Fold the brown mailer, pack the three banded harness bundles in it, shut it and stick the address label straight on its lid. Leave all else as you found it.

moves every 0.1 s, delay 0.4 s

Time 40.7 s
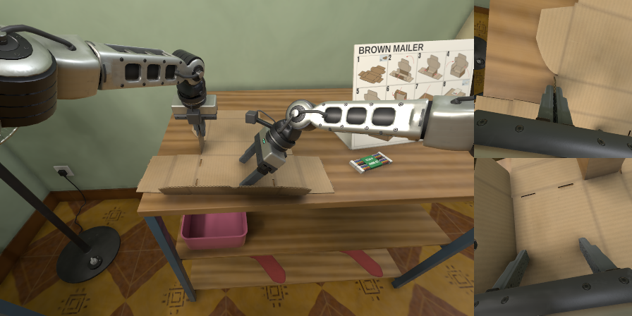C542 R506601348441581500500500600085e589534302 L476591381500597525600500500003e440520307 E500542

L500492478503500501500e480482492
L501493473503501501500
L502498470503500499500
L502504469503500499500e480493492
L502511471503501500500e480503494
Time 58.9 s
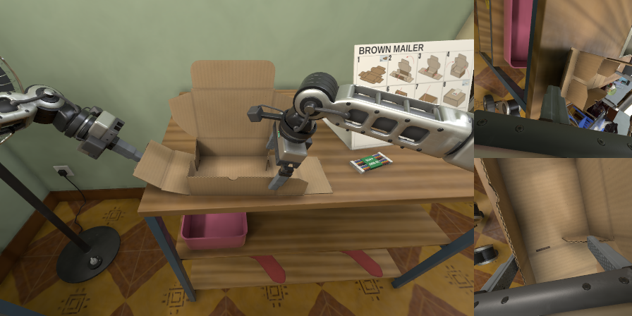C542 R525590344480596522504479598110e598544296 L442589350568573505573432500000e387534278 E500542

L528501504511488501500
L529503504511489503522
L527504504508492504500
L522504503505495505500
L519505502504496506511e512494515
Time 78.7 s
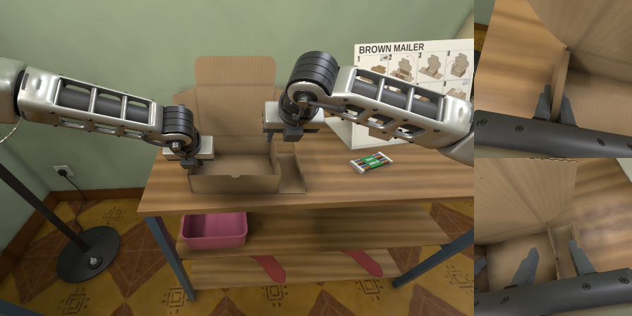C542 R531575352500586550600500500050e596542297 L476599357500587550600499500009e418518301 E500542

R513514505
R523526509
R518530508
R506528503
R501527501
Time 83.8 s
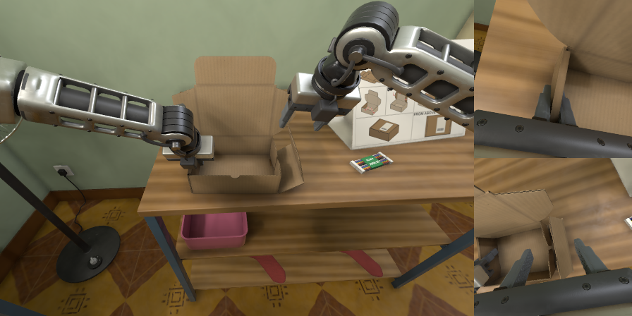C542 R541565350485589542599516501070e606540290 L475599357500587550600500500009e418518301 E500542

R491529501498499529500
R484527501499500525500
R479521501500501519500
R475514501502503511500
R474507501503505504497e497505501
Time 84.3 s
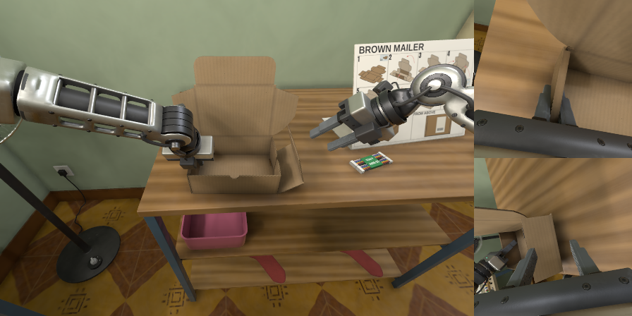C542 R553577350440573533577563501056e620550270 L475599357500587550600500500009e418518301 E500542

R475501501504506499500
R478497503505507495497
R480495503506507491497
R482494503506507488503
R483494503505507486500
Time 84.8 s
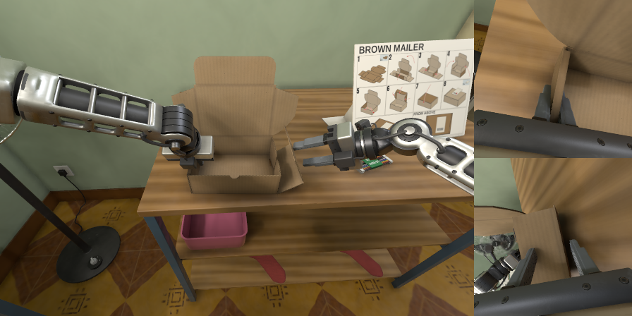C542 R542587351422551537555584500056e618560267 L475599357500587550600500500009e418518301 E500542

R485495504505506485500
R487499505504504484500
R488503505503502483505
R489508506502501482500
R492514506500501482500
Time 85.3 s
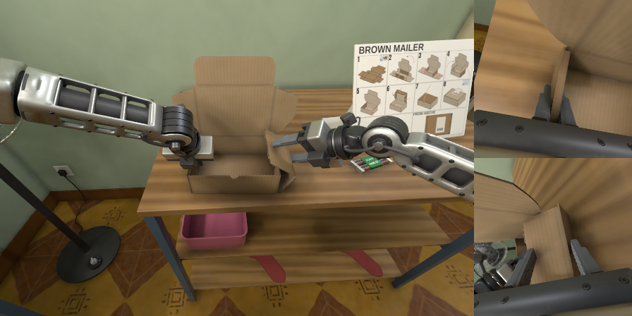C542 R531584352438559552569572500059e616557273 L475599357500587550600500500009e418518301 E500542

R496516505499500482500
R500515505498499481492
R502515505497499481500e482492518
R504516506497500481488
R506520506496500481500
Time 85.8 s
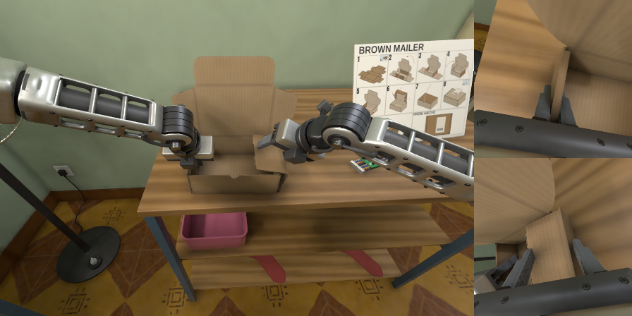C542 R525586354460571557587549500064e606557285 L475599357500587550600500501009e418518301 E500542

R506522506496500483490
R507521505498501487489
R504514502500500492491
R503508500
R503503501499500499492
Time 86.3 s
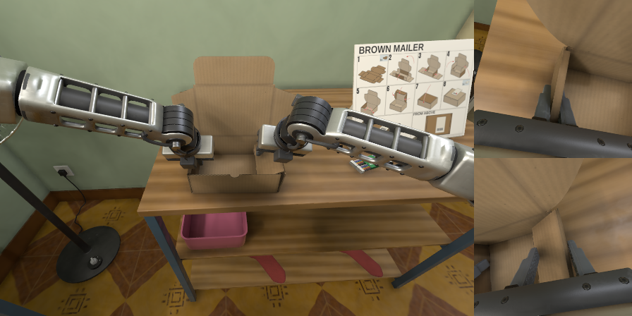C542 R525592356488583554599514501049e596553294 L475599357500587550600500501009e419518301 E500542

R504502501
R506502501500501500490
R506500501500501499490 L498506502
R505500501500500498490
R504500502500500498490
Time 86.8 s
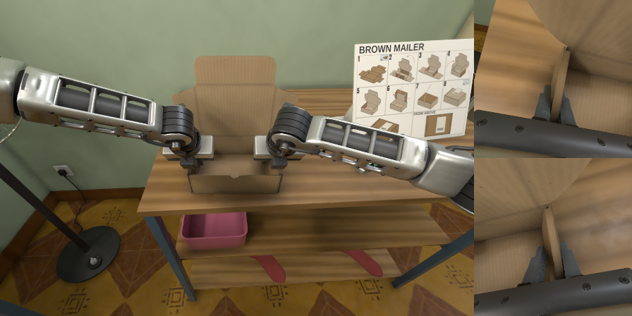C542 R527598357499585553600501500025e592554296 L476598357501587550600500500009e418518301 E500542

R503501502500500498490
R503501502500500498491
R503501501500500498491
R503501501500500498491
R502502501500500498492
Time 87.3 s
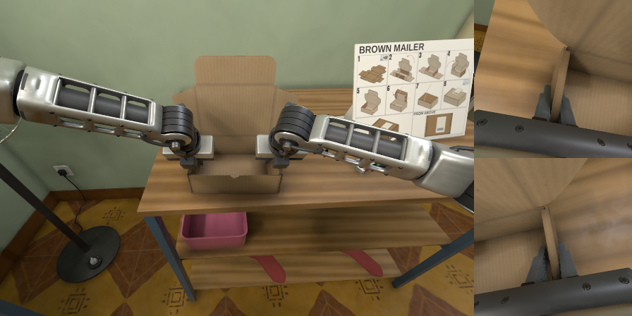C542 R527597357498585553600502500018e593554296 L476598357501587550600499499009e418518301 E500542

R502501501500500498492
R502500501500500499492
R502498501
R501498501501500498494
R500498501501500498494
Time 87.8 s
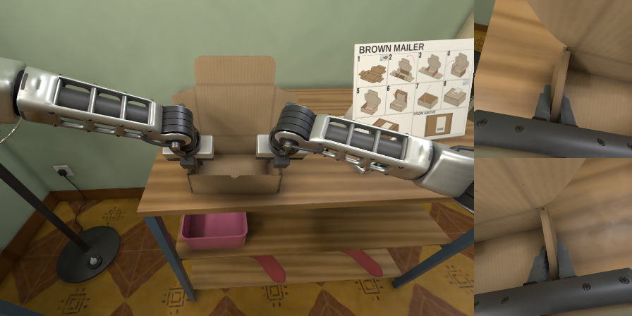C542 R528597357498585553600502500015e593554296 L476598357501587550600499500009e418518301 E500542

R500499501500500499495
R500500501500500500495
hold
hold
hold
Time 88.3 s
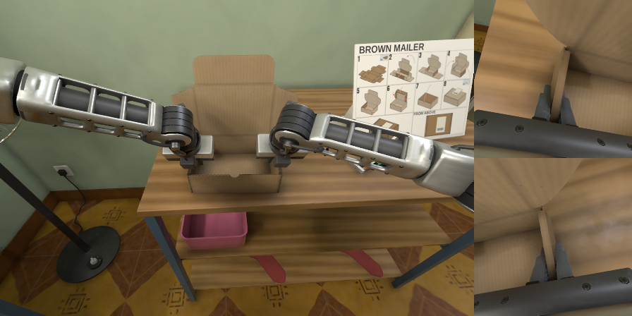C542 R528596357500585553600501500010e593553296 L476598357501586550600499500009e418518301 E500542

hold
R500503501
R500506500
R500507500
R500509500
R500511500
R500514500
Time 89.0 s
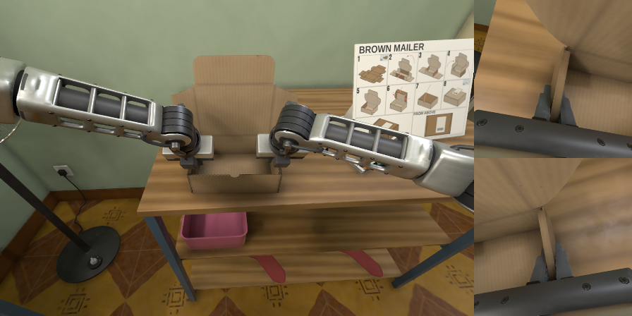C542 R528597357500585553600500500010e592553296 L475598357500586550600499500009e418518301 E500542

R500516500
R500518500500500499510
R500519500499500499503
hold
hold
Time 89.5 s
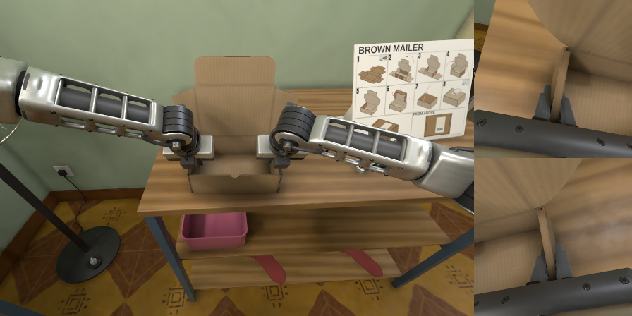C542 R528597358499585553600501500010e593554296 L475599358500587550600500500009e418518301 E500542

hold
hold
hold
R500509502
R500505502
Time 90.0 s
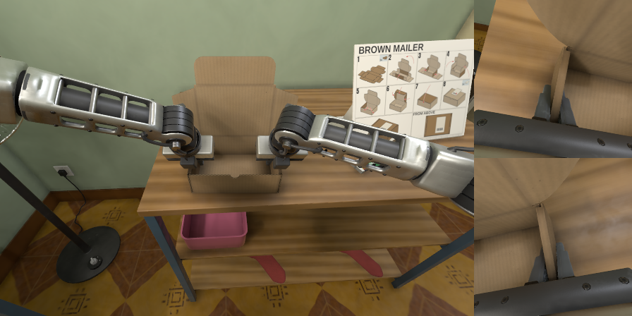C542 R528599357499587550600501500013e592554296 L475599358500587550600500500009e418518301 E500542

R500501502
R500498502504500499487
R500499502
hold
hold
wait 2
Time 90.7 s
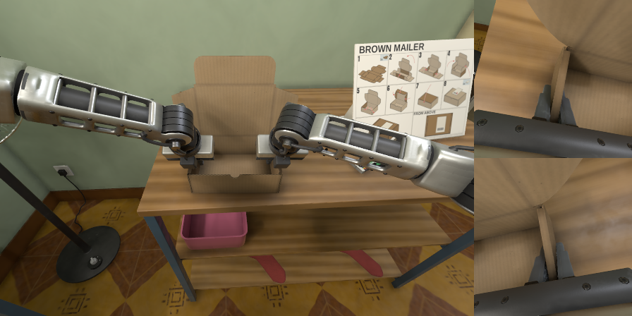C542 R528598357499586551600501500011e592554296 L475598357500587550600500500009e418518301 E500542

hold
R499504501
R499507501
R499510501
R499512501
R499515501
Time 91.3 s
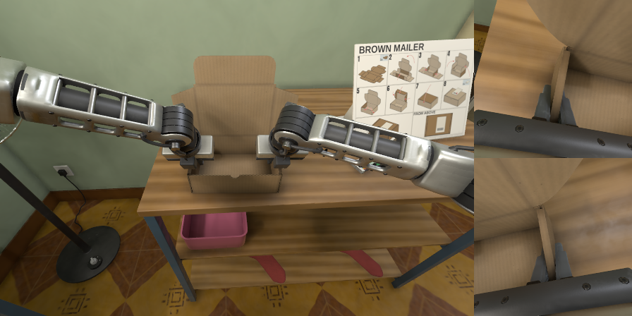C542 R528598357500585552600500500009e592554296 L475598357500586551600500500009e418518301 E500542

R499517501
R499519501
R500521500
R500522500
hold
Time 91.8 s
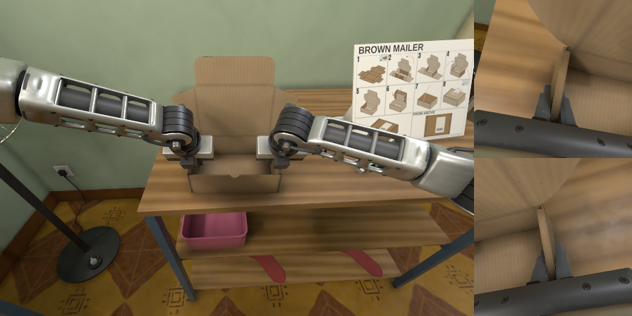C542 R528598357500585552600500500009e592554296 L475599357500587550600500500009e418518301 E500542

hold
R499521500501500500500
hold
hold
hold
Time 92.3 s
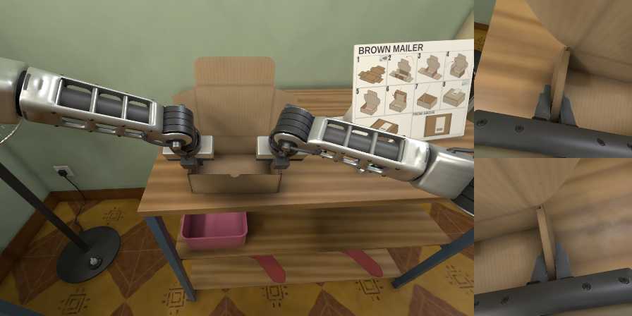C541 R528599358500585552600500500009e592555296 L475599358500587550600500500009e418518301 E500542

R500520501501500500510
R500520501501500500504
R500520501
hold
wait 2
R500511503 L499503503
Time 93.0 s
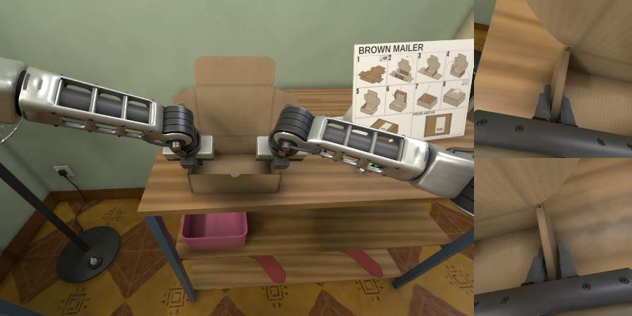C541 R528599357499586551600501500018e592555296 L475599358500587550600500500009e418518301 E500542

R500505503 L499500503504501500506
R500499503 L500497503
R500492504505500500510 L500492503504501500511
R499480503 L501479502
R500467501502500500513e501483504 L500465501501500500508e496479493
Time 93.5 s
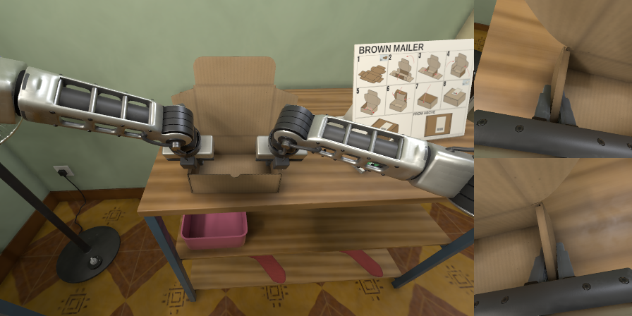C542 R528599357499587549600501500013e592555296 L475598357500587550600500500009e418518301 E500542

R502463500e501479505 L497461498499503501500
R507466501500502500500 L492465494497507502500
R525481501497510501500 L481475486494516505500
R543496501494517503507 L471484478490525507505
R551504500493520504500 L466488475488529508500
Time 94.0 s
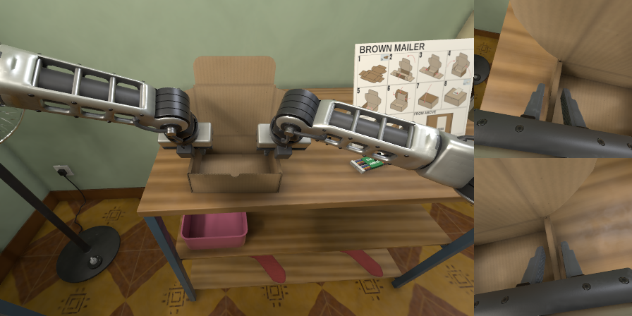C542 R528588357499585552600501500028e592551297 L475587357500585553600500499028e417513299 E500542

R553506500493521503508 L465488475487530509505
R553506500493520503500 L465488474487530509500
R553506501493520503508 L464488474487530508505
R553505500493521503500 L464488474487530508500
R553505500493521504507 L463487474487530509513
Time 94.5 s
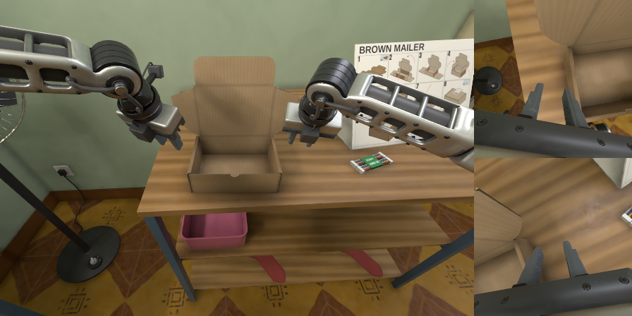C542 R547582357508589544597504475042e600546293 L462575347508593537591508460038e402507287 E500542

R553506500493520504500 L463487474487530509500e490497485
R552506500493520503520 L465488476488527508500
R552505500493521503500 L477493485492517505500
R548504500494519503500
R530503500496511501500
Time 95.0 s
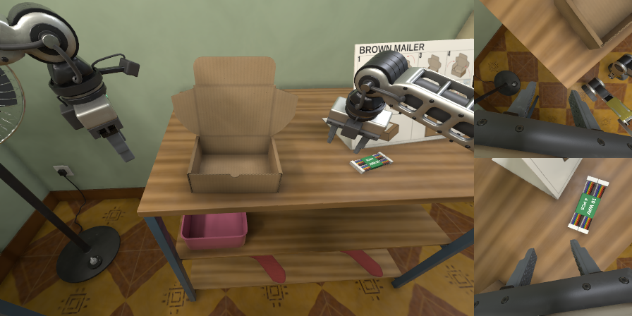C542 R577585357515595527579504439058e609545286 L442568333506599510553505415056e391508276 E500542

hold
R499500500500500500500
hold
L500500500
hold
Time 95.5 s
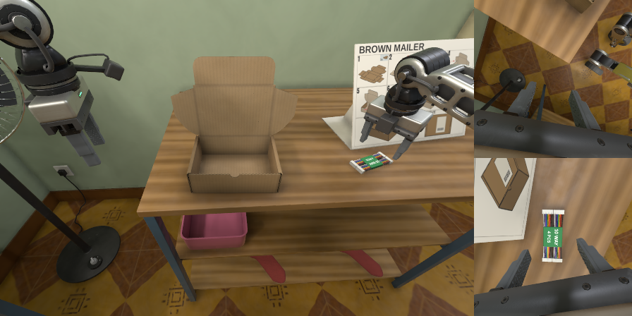C542 R599587357516598511557500418078e612544283 L434565328501600500534500406056e388508272 E500542

R500500500 L500500499
R500500499 L500499499
L500499499
R500500500
hold
hold
